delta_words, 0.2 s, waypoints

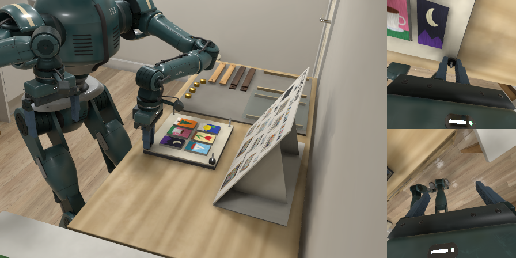R -308 529 889, 0 100 -1, -65 -1 -76, 110. L -88 667 1044, 0 100 1, -28 1 -96, 19. Base. Camera 1504, 4 51 86, 100 -7 0

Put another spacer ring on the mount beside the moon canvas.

R right 0 L down 7 close 19 B500500500
